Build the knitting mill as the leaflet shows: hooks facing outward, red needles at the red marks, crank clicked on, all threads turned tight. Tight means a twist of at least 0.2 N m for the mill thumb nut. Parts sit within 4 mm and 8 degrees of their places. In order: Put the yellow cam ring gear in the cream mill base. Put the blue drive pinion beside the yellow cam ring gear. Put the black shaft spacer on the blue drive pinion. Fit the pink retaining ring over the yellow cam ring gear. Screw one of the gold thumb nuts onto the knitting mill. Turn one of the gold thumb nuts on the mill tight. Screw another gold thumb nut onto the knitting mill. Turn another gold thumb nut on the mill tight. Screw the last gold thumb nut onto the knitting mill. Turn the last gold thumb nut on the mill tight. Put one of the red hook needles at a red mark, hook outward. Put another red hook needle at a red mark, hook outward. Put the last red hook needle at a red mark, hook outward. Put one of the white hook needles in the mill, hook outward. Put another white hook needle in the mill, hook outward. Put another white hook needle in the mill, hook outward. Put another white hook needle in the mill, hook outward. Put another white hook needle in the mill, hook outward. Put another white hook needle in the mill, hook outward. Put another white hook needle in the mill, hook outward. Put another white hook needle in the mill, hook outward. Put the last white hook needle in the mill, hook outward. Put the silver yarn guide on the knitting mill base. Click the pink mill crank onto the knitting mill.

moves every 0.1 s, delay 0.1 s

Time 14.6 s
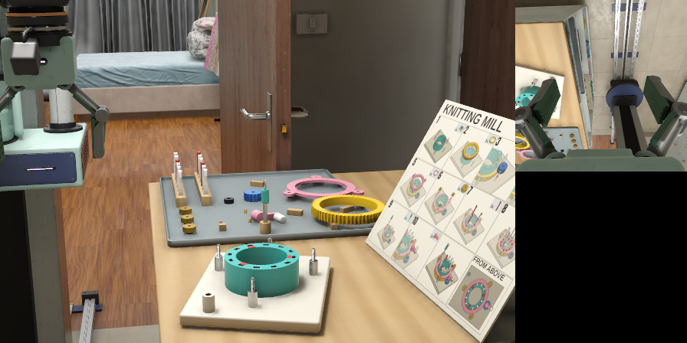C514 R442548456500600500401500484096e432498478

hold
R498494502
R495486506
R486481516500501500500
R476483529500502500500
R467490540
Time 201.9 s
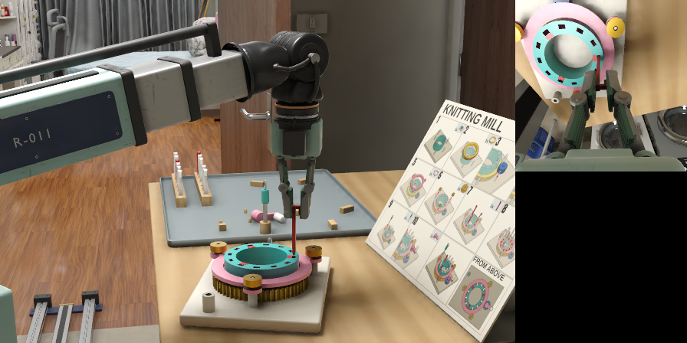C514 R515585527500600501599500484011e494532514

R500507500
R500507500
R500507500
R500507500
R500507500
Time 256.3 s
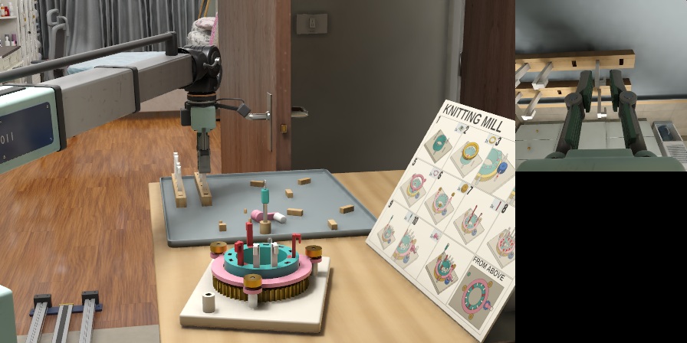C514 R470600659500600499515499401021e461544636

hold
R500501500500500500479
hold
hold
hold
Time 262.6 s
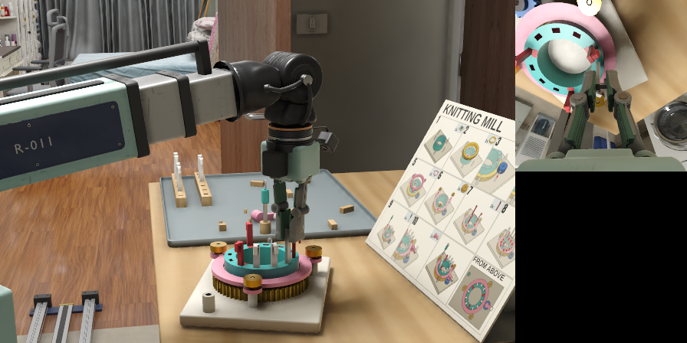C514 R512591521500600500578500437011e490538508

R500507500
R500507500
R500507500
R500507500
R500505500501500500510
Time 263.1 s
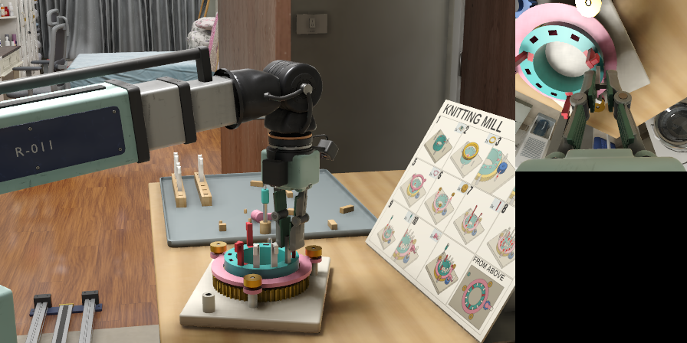C514 R512595521500600500578500437011e490540508

R500503500501500500509
hold
hold
hold
hold
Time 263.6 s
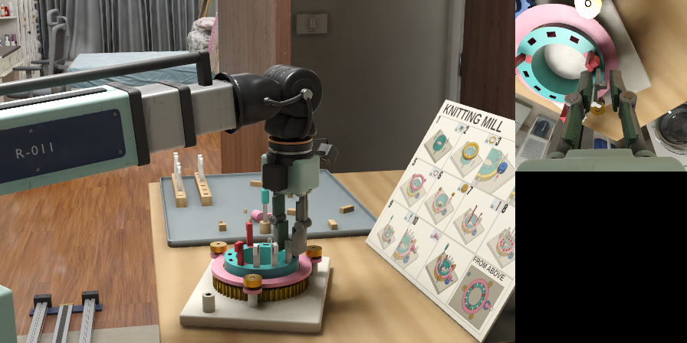C514 R512596521500600501578501437021e490541508

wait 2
R500489500
R499477502
R494469515500502500500
R488469530499504500500
R482479545499507500500
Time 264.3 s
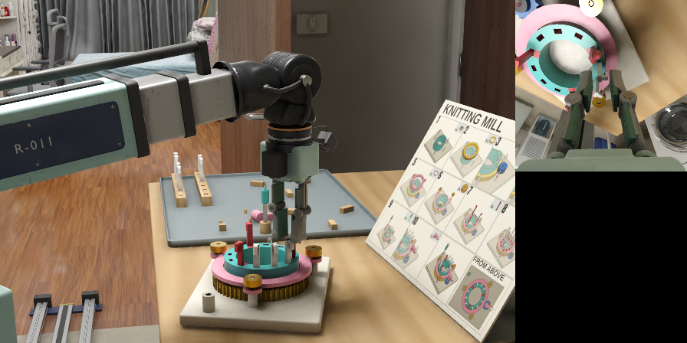C514 R511590522500600501577501437021e490536509

R478490555500509500500
R476498560500509500500
R476500561500509500500
R476501561500509500500
R476502561501510501500
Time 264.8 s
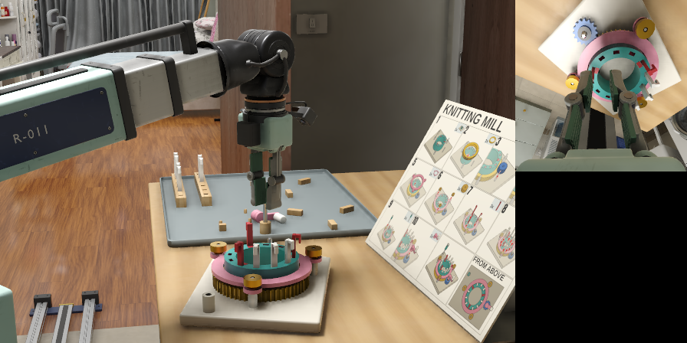C514 R502585544500600500569500428021e483532529

R475502562501510501500
R475502562501510500500
R475501561500509500500
R476501561500509500500
R476501561501509501500
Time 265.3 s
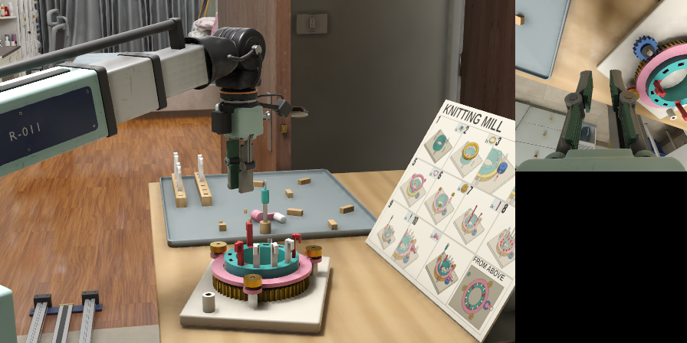C514 R491585571500600500558500418021e475532553

R476502561501509500500
R475502561501509500500
R475501561500510500500
R476501562500510500500
R476501561500510500500
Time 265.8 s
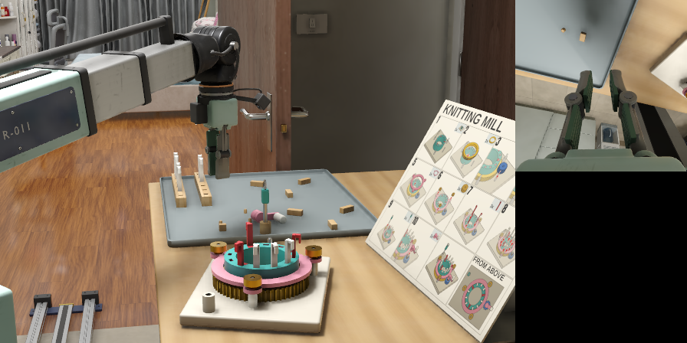C514 R481586598500600500546500411021e467532577

R476502561501509500500
R475502561501509501500
R476502561501509501500
R476501561500509500500
R475501561500509500500
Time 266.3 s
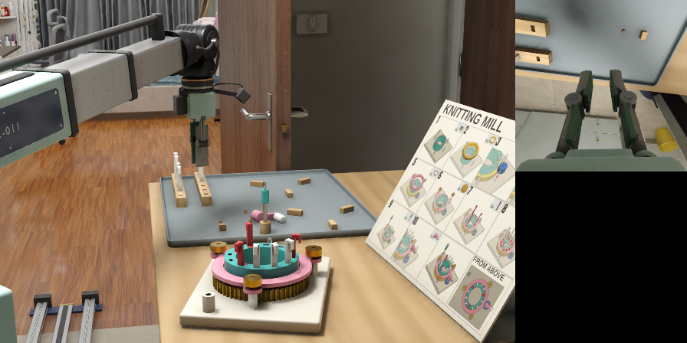C514 R470587625500600500533500405021e460533602

R475502561500510500500
R476505560500510500500
R478509556501510500500
R483517542
R490522526
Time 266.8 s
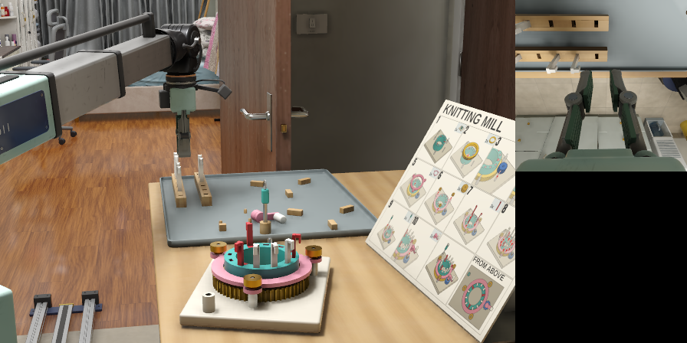C514 R459588651500600499518499402021e451534628

R495518512
hold
R499502501500500500500
hold
hold
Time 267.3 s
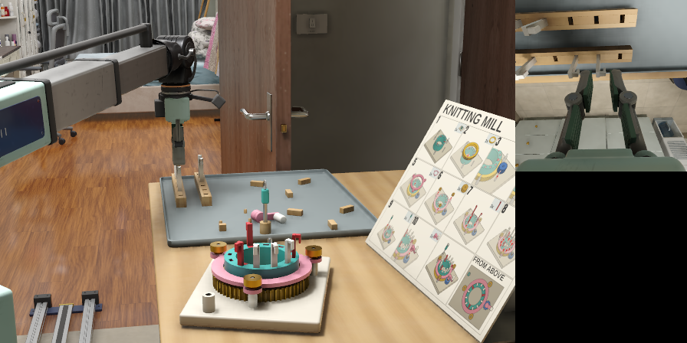C514 R457594657500600500516500401021e449539634

R500507500
R500513500
R500517500
R500515500
R500511499
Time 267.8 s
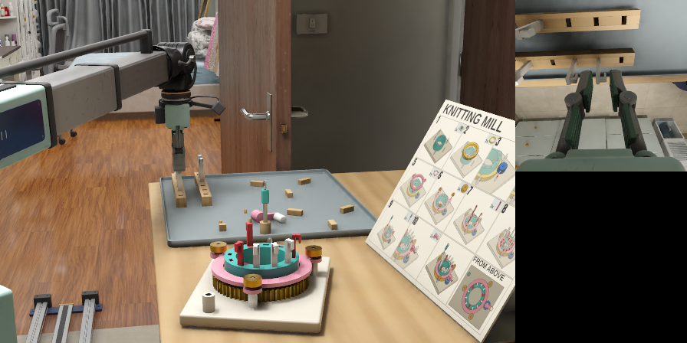C514 R457598658500600500516500401021e449542634

R500506499
R500503500
hold
R500501500500500500479
hold
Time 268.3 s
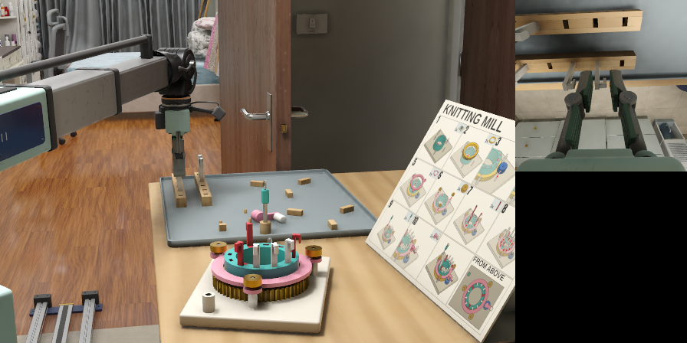C514 R457601657500600500516500401021e449545634

hold
hold
hold
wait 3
R500489500
R500476500
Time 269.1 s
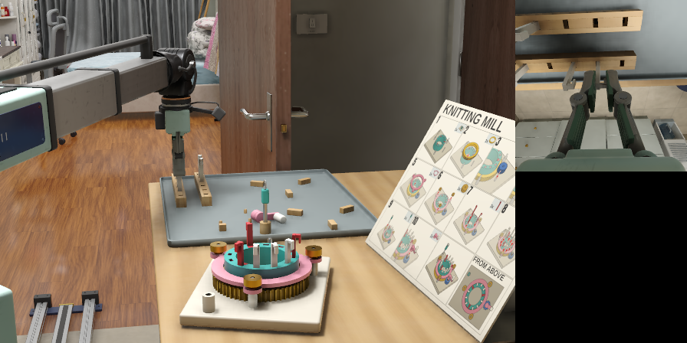C514 R456601657500600500516500401012e449545634

R501463499
R502458496500499500500
R507462486500495500500
R512469473500489500500
R518480460500483500500
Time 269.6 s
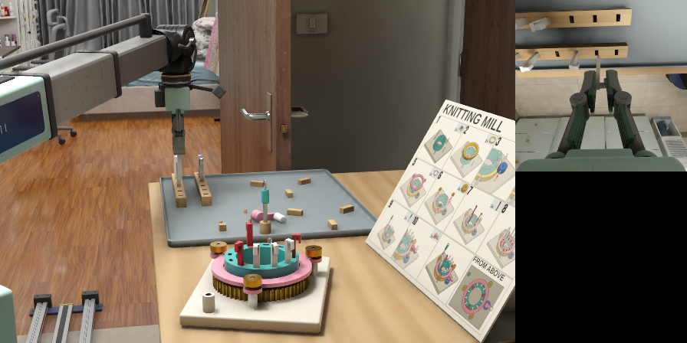C514 R457587656500600500517500402011e449532632

R522488451500480500500
R525494446499478500500
R525496444499477500500
R526497444500476500500
R526497444500476500500
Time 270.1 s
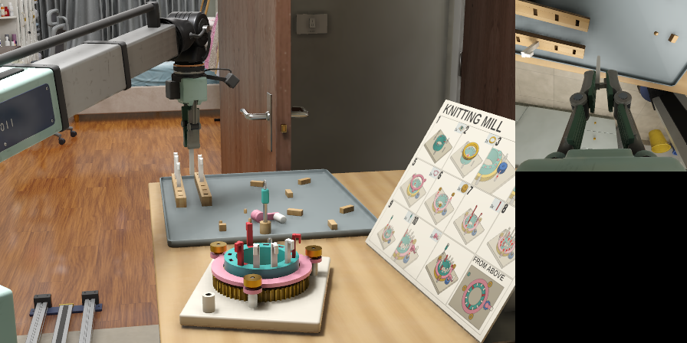C514 R467581635500600500545500411011e457528613

R526496444500477500500
R526496443499477500500
R525497443499477500500
R526497443499477500500
R526497444500477499500
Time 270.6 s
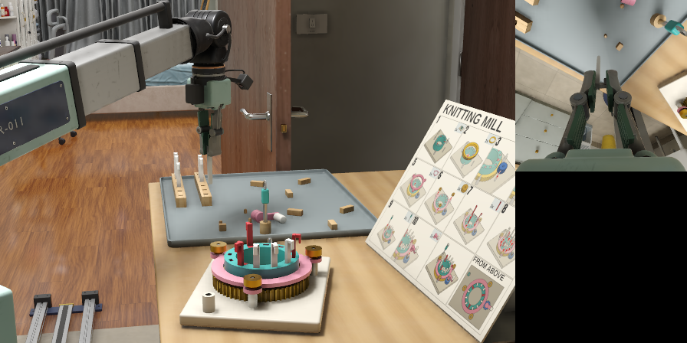C514 R478579611500600500573500432011e466527589

R526496444500476499500
R526496444500476500500
R526496444499476500500
R526497443499477500500
R525497443500477500500
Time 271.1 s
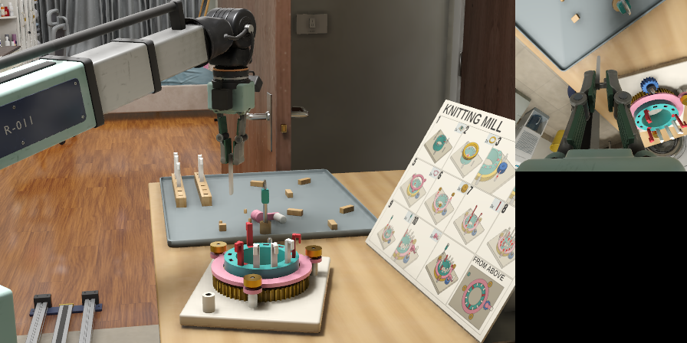C514 R490578586500600500593500462011e475526566

R525497443500477500500
R526497444500476499500
R526496444499476499500
R526496444499477499500
R526496444499477500500
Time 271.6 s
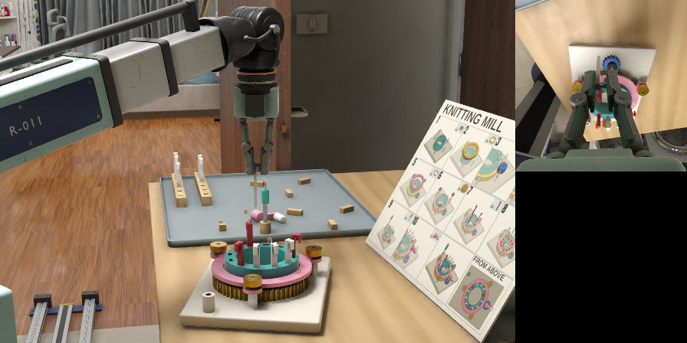C514 R501577562500600501600500497011e484525544

R525497444500477500500
R523501449500477500500
R519506456500479500500
R514515469499486499500
R509522480499493499500
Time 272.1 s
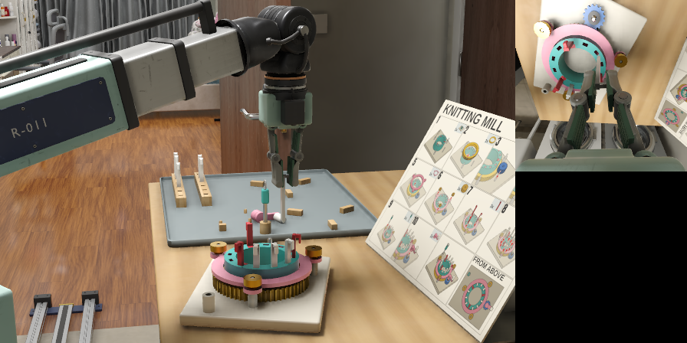C514 R512576539500600501595500530011e492525524

R505519490
R502510496
R500503499500500500500
hold
hold
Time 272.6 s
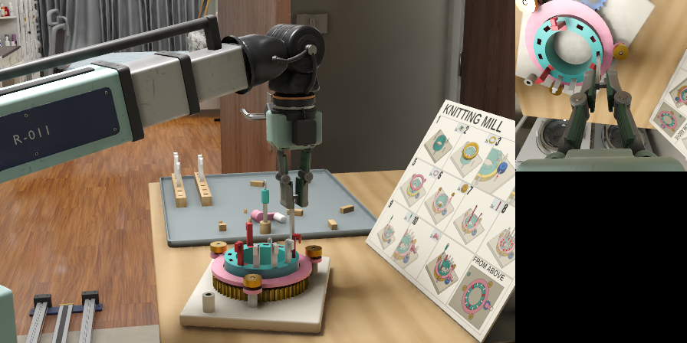C514 R514582533500600500593500536011e493530520

hold
R500501500
R500503500
R500505501
R500507501
R500507501
R500507500
